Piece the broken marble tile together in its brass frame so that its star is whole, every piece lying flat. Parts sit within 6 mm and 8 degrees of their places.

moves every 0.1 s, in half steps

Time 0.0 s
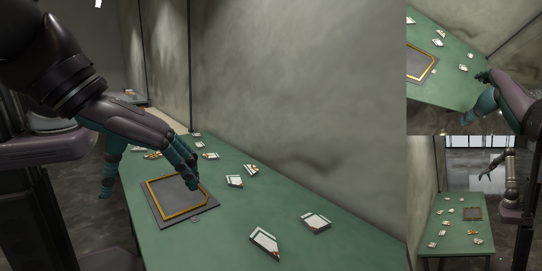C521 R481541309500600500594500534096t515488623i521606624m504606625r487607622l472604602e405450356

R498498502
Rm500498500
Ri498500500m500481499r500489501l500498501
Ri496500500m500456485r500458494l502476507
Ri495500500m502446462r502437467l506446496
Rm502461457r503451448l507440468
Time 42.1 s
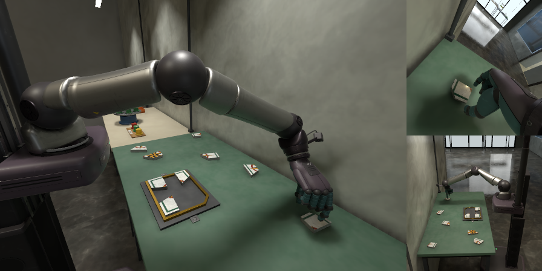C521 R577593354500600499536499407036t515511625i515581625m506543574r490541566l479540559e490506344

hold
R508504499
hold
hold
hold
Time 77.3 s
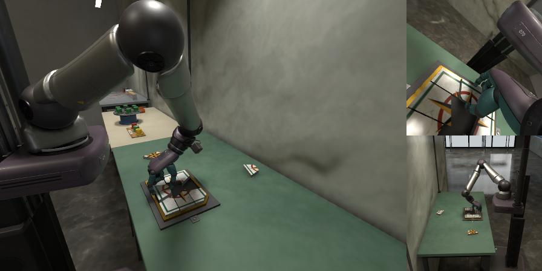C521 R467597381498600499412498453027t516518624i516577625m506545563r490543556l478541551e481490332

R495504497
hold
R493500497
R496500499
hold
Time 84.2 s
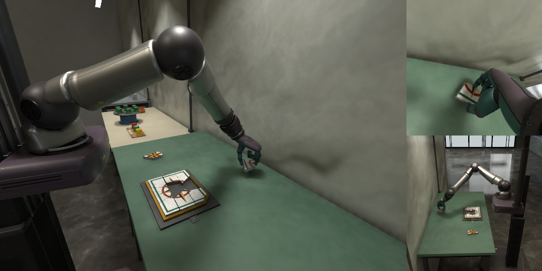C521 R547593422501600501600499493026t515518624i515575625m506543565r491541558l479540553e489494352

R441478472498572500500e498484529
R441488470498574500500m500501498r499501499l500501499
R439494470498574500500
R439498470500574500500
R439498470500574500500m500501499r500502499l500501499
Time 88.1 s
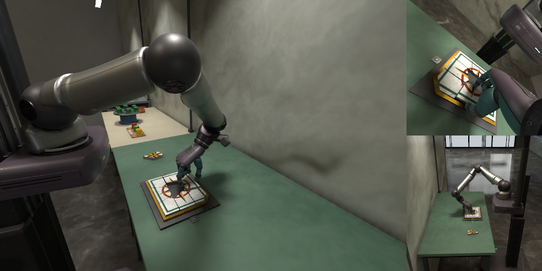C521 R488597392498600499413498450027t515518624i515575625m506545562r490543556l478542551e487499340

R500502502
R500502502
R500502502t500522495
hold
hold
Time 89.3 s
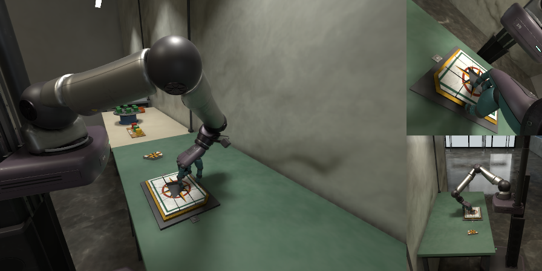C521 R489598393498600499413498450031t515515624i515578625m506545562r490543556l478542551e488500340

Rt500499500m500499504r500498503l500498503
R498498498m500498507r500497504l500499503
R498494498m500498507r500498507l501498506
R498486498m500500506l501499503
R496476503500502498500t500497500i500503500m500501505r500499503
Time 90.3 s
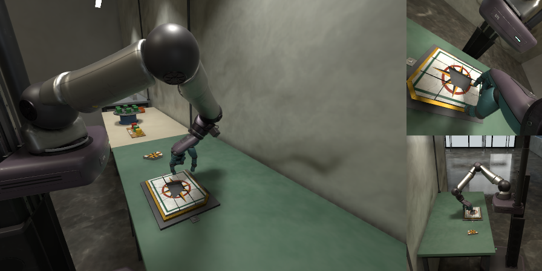C521 R481591403499600500404499471035t515512624i515581625m506544574r490540566l478540559e487495341

R416496605500566502500
R414498607500568502500
R415498609502570500500l501499500
R415498609502570500500e508506525
R415498609502570500500e510514525
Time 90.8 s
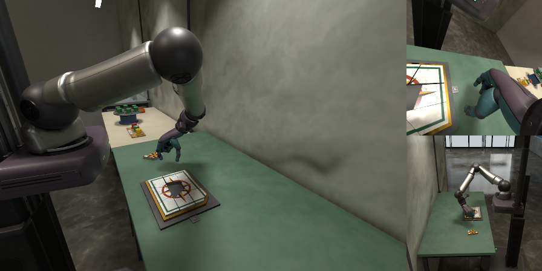C521 R463590427499600499402499522035t515512624i515581625m506544574r490540566l479539559e488496348

R413498610502570502500
R414500607502570500500e507496549
R414506607502568500500e504484570
R420512601504564499500e495468592
R433518582504552501500e487460595
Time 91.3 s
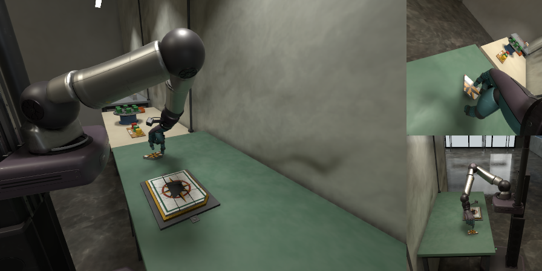C521 R446592450499600500425499566035t515512624i515581625m506544574r490540566l479539559e489494361

R452520558504538501500e484464583
R474516532e489480552
R490508512502510500500e495492523
hold
hold
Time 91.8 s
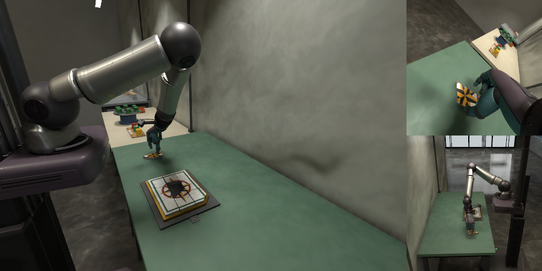C521 R441594456499600501434498575035t515512624i515581625m506544574r490540566l479539559e487489372

R498498498
hold
R498500498
R500508498
R499520496
R499528496
R498532498
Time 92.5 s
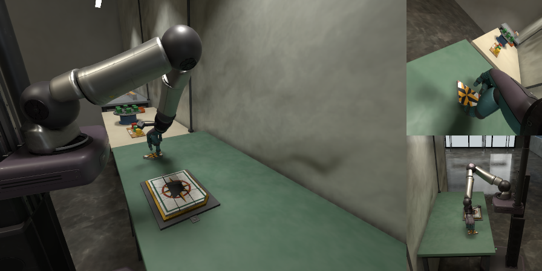C521 R441596456499600501434498575035t515512624i515581625m506544574r490540566l479539559e488491373

R498526498
R500520498t500505500i500495500
R500510498
Rt500505500i500495500
Rt500502500
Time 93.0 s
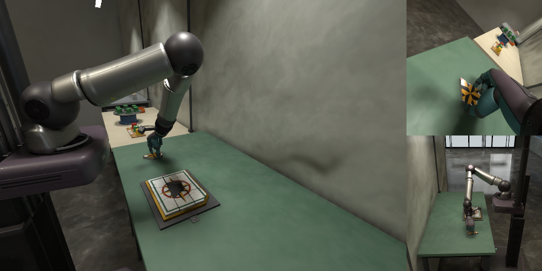C521 R441601456499600501434498575030t515516624i515577625m506544574r490540566l479539559e489493374

Rt501509499i501490499m500500498r500500498l500501498
Rt501518497i502482497m500500497r500500497l500500497
Rt502521496i503480496m500500497r500500497l501500497
R498492498t502523495i503478495m500500497r500500497l501500497
R499484494500498500500m500500497r500500497
R506470483500492500500m500500497r500500497l500500498
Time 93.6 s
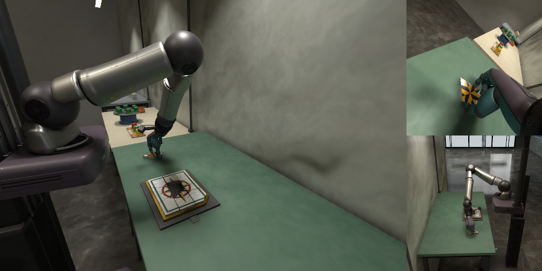C521 R441600456499600501434498575027t515517624i516576625m506544569r490540561l479539555e489493374

R515460465500482500500m500500497r500500497l500500498
R531458437500466500500
R546460411500450500500m500500497r500501498l500501498
R557470391500440500500
R562478382500434500500m500500497r500501498
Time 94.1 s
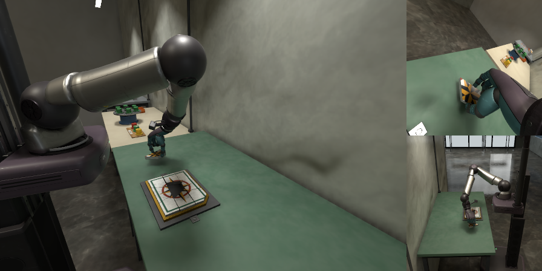C521 R448593442499600501417499555027t515517624i516576625m506544565r490540558l479540552e490498355

R561488380500434500500
R561494380500432500500m500501498r499501499l500501499
R561498380498432500500
R561498380498432500500
R561498380498432500500r500502499l500501500
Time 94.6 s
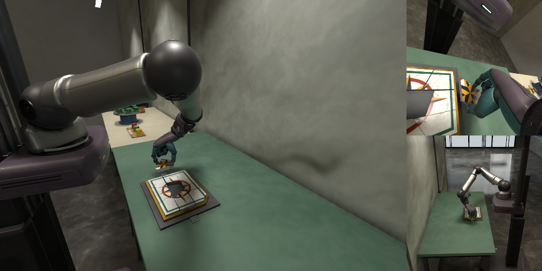C521 R463591414499600501400499503028t515517624i516576625m506545562r490541557l478541551e488502338

R561500380498434500500
R560502382498434500500
R557506389498438498500e486494470
R546512411498448498500
R533518435498462498500
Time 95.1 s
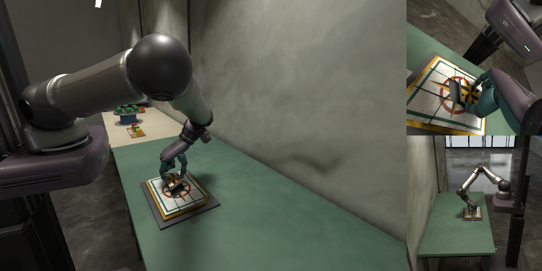C521 R474592392499600501407499462028t515517624i516576625m506545562r490543556l478542551e484501330

R519516463
hold
hold
hold
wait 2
R496502499500502500500
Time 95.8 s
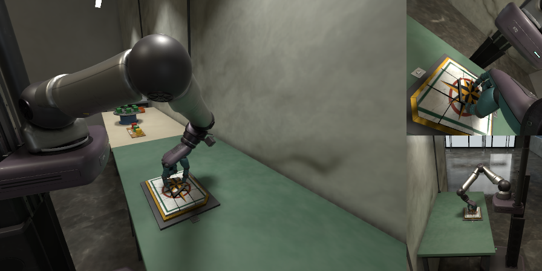C521 R477595388499600500411499454028t515517624i516576625m506545562r490543556l478542551e484501329

R496506499
R496508499
R498508500
R498508500
hold
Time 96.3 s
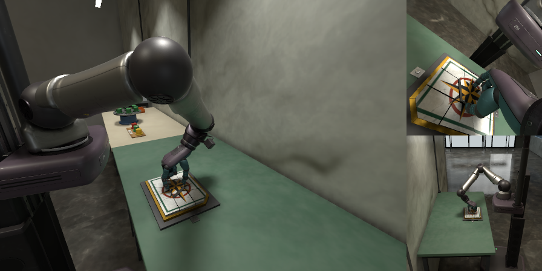C521 R477596388499600500411499455028t515517624i516576625m506545562r490543556l478542551e484502329

hold
hold
R498500500t502517497i501483496
Rt500506499i500494499
Rt500499500i500501500
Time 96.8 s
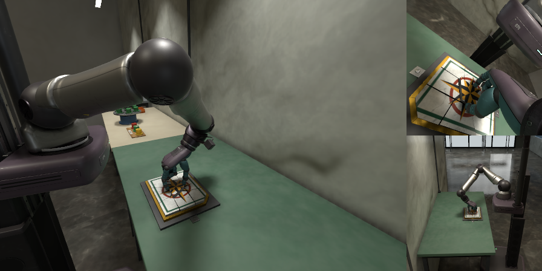C521 R477597388499600500411499455028t515517624i515576625m506545562r490543556l478542551e484503329

Rt500497500i501503500
hold
R500498498t500498500
Ri500501500m500499503r500498502l500499502
Rm500499506r500499504l500499503
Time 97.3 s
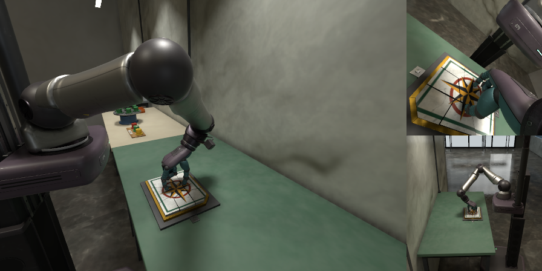C521 R477597388499600500411499455033t515514624i516579625m506544563r490542556l478542552e484503329

R498494500i499500500m500500507r500497505l501498505
R498486500i499500500m500500506r500499506l500499503
R498476500t500494500i500506500m500500505l500500503
R498462502t500482500i500518500m500500504r500501503l500500502
R499446506t500477500i500524499r500500502
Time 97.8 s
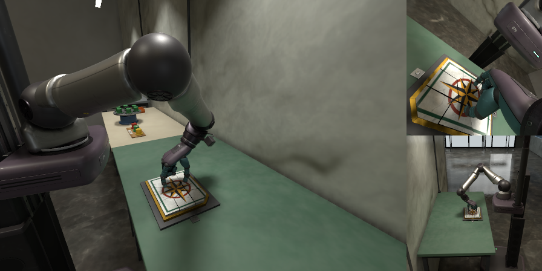C521 R477593388499600500411499455044t515507624i515587626m506544573r490541564l478540557e484500329

R500432516t500481498r500500502l501500501
R502422526i500508498l501500501
R504418540r500500501e497468523
R507420549t500499500l500499501
R508428555
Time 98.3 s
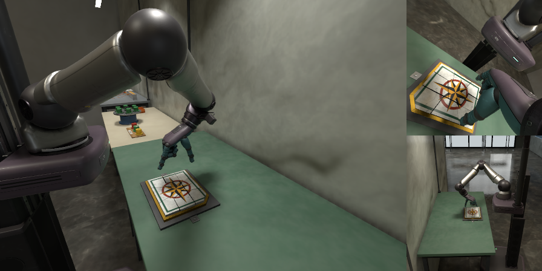C521 R478577394499600500411499455071t515488623i515604624m506544574r490540566l479540559e482492332

R508436555
R507448551
R504462542
R502476526
hold
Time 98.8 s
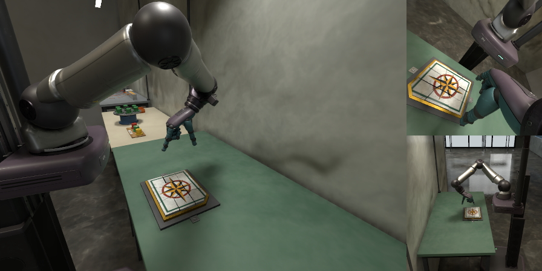C521 R479567404499600499411499455071t515488623i515604624m506544574r490540566l478539559e483488340

hold
hold
hold
hold
hold
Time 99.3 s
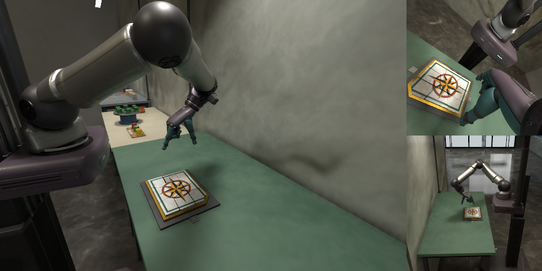C521 R480566405499600500411499455071t515488623i515604624m506544574r490540566l478539559e483488340

R500500498
hold
hold
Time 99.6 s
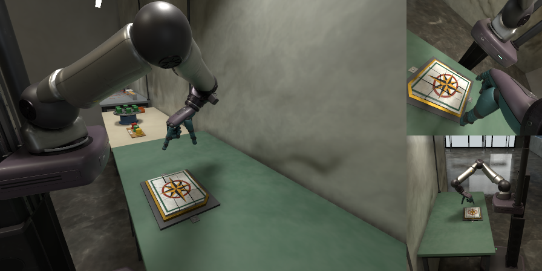C521 R480566405499600500411499455071t515488623i515604624m506544574r490540566l478539559e483488340

R498500498
hold
hold
hold
hold
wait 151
done
